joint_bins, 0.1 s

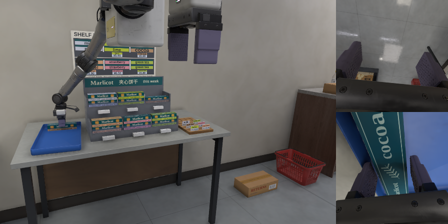R joints 22 47 -59 30 93 -42 -30, 330 -633 44, 0 0 -100, 2 100 0, 58. L joints 91 33 91 124 90 88 23, 48 622 525, 0 0 -100, 0 -100 0, 94. Torso joints 626. Base. Camera 245 996 529, -37 -89 -25, -92 38 3

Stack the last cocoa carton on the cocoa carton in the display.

128 128 128 128 128 128 128 105 128 128 128 128 128 128 128 255 128 128 128 128
